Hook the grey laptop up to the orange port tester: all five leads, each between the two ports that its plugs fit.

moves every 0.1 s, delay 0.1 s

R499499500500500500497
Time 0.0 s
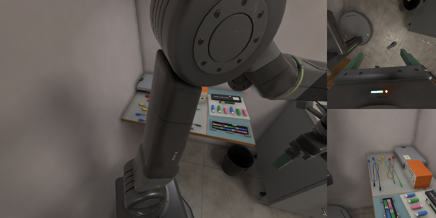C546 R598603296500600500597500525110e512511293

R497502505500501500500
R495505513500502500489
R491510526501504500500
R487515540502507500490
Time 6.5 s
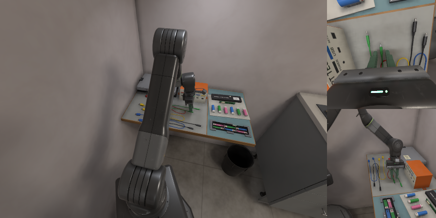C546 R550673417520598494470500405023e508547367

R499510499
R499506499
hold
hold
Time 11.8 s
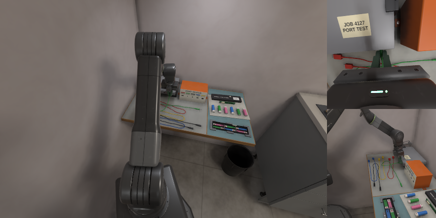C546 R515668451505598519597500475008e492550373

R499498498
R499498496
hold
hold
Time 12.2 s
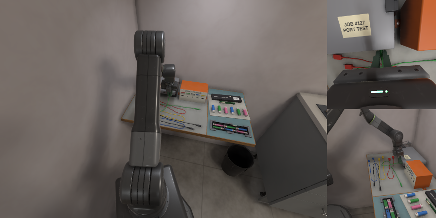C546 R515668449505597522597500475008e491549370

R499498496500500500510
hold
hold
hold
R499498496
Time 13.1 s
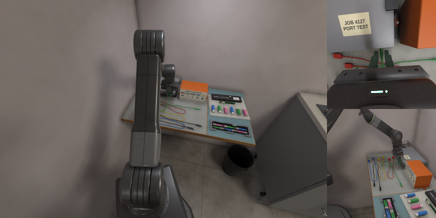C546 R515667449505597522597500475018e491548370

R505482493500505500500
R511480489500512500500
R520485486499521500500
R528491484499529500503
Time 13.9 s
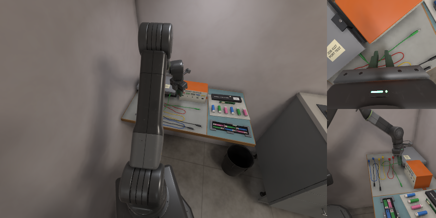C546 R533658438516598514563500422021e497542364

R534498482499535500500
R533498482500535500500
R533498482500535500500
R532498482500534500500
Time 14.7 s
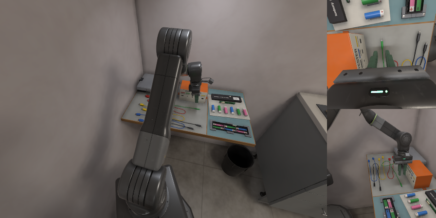C546 R560662424519598494473500404022e512547365

R505515496
R502510497500500500500
hold
R500501499
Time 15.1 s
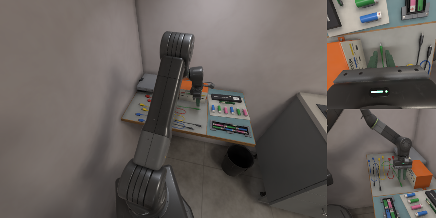C546 R562667423520598494472500404022e513549367

hold
hold
R499499499
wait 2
R499503499
R499507499
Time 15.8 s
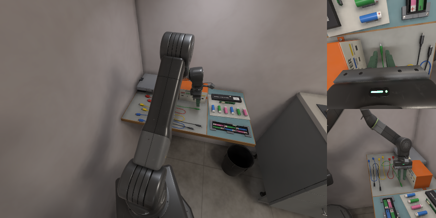C546 R562667423520598494472500404022e514549367

R500513499
R500517499500499500500
R500518500
R499515500
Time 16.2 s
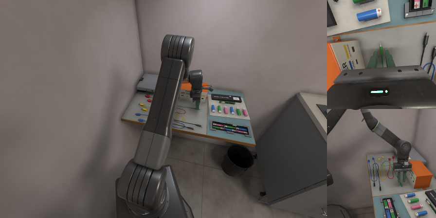C546 R562673423520598494472500404022e514553369

R499510499
R499505498
R500501499
hold
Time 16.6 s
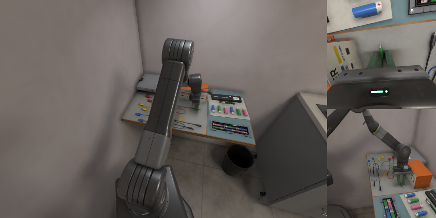C546 R562678423520598494473500404022e515556371

hold
R499499499500500500478
hold
hold
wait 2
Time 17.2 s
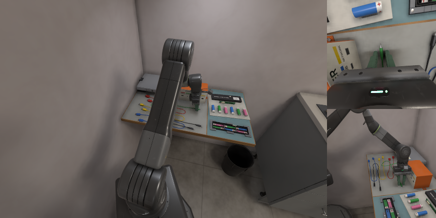C546 R562678423520598494473499404014e515556371

hold
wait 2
R500493499
R499486499
R498477499501497500500
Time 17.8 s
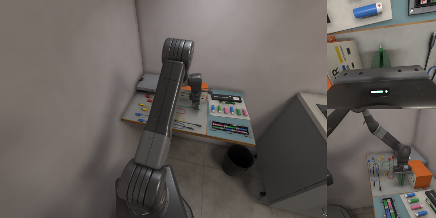C546 R562676423520598494473499404008e515555371

R497472499500493500500
R494475500500485500500
R490484501500476500500
R487490502500470499500
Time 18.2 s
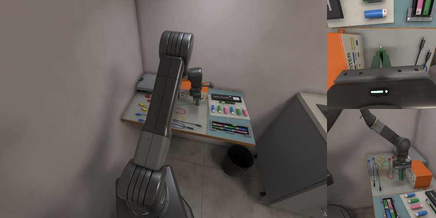C546 R560666424520598498490500401008e513548366

R486493502500466499500
R486494502500465500500
R486494502500465500500
R485495501500465500500
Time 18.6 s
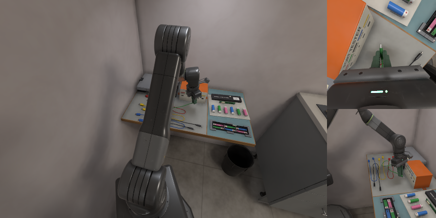C546 R554663425519598508541500409008e509543363

R484494502501464500500
R484494502500464500500
R485494502500465500500
R486498503500469500500
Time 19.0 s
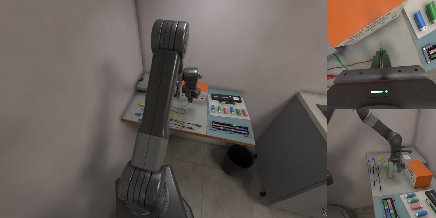C546 R547661427511598518586500449008e507539359

R487503505500474500500
R491509510500482501500
R495514514500491501500
R498512514500497500500
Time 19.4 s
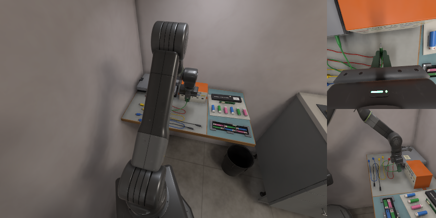C546 R543664431505598520597500474008e507540361

R500507512
R501503508
R501501504
R500499502
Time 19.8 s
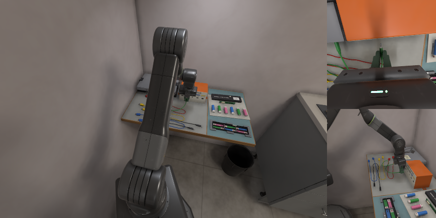C546 R543668435505598520597500475008e508545365

hold
hold
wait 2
R500499500
R501498501
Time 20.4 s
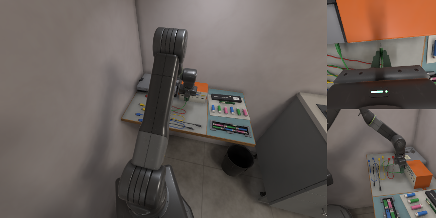C546 R543668436505598521597500475008e508546366

R501498503
R502499505
R502499507
R502499508
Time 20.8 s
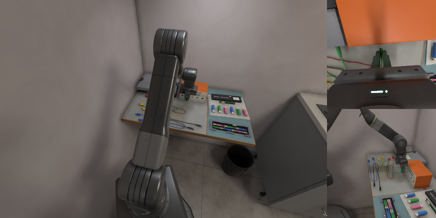C546 R544668438505598520597500475008e508547366

R502499510
R503498512
R503498512
R503499512502500499500
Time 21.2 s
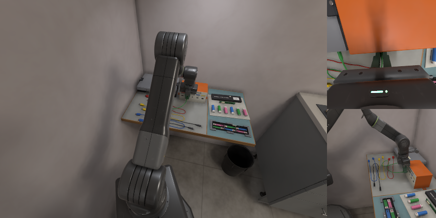C546 R545668442504598519597500475008e509550370

hold
hold
R501499505
R500499501
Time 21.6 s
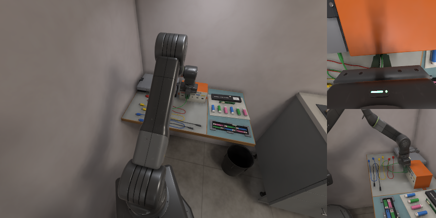C546 R546668443504598518597500475008e509551370

R500499498
R499498497
R499498496
hold
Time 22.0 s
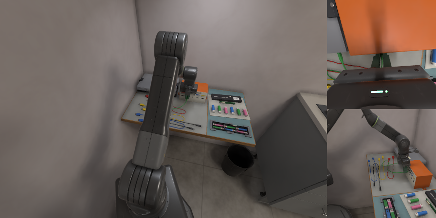C546 R545668441505598520597500475008e509549368

hold
R499498497500500500510
hold
hold
hold
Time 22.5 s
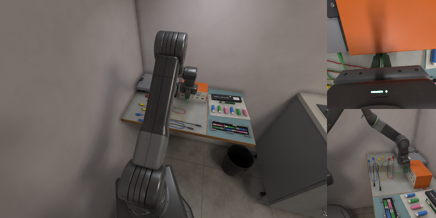C546 R545668441505598521597500475016e509549368

R499496498
R499492497
R494486496500497500500
R485481496500493500500
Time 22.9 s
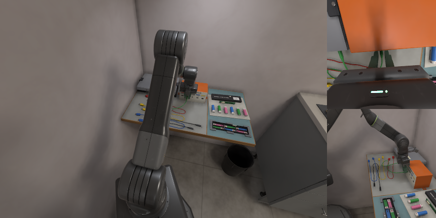C546 R545666441505598521597500475018e508548367

R471482497500486500504
R456487500500477500500
R445493502500471500508
R440496503500468500500
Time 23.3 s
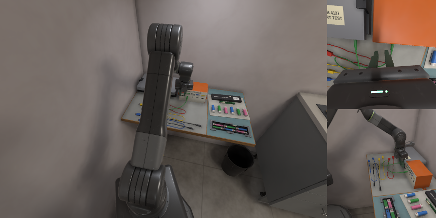C546 R533659440501598522600500497018e502542363

R439497503499467500505
R439498503499467500500
R439498503500467500503
R440498503500468500500
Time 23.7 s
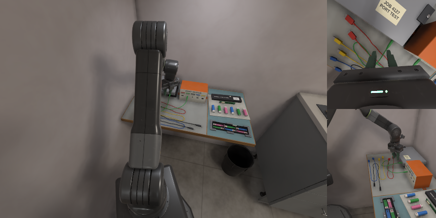C546 R506658442491598518589500546029e491540364

R446501502500472501500
R457506501500478501500
R470512501500486500500
R482516500500494500500
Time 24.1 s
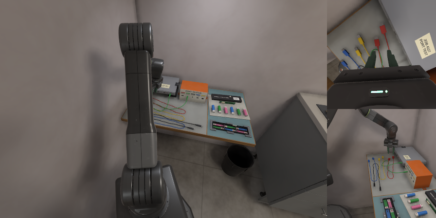C546 R483659444484598513562500579032e481542365

R492515499
R496511499
R498506500
R500503499
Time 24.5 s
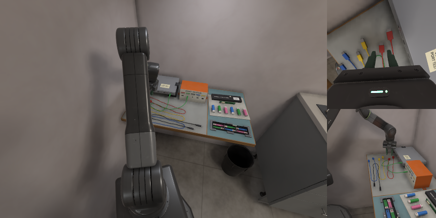C546 R478666444483598512557500582032e478546369

hold
hold
hold
hold
R500503500
